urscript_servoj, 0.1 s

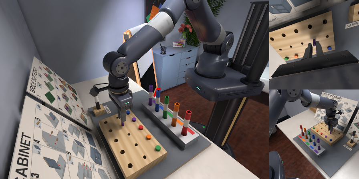R joints -23 61 57 0 62 3, 602 229 96, 0 0 -100, 34 -94 0, 15. Torso joints 546. Base. Camera 613 640 471, -14 -84 -52, -98 18 -3
servoj([-0.4003, 1.0634, 0.9954, -0.0044, 1.0809, 0.0523])
rq_move(221)
set_torso([0.546])
set_base([0.000, 0.000, 0.0000])

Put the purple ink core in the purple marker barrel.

rq_move(255)
set_base([0.000, 0.000, 0.0001])
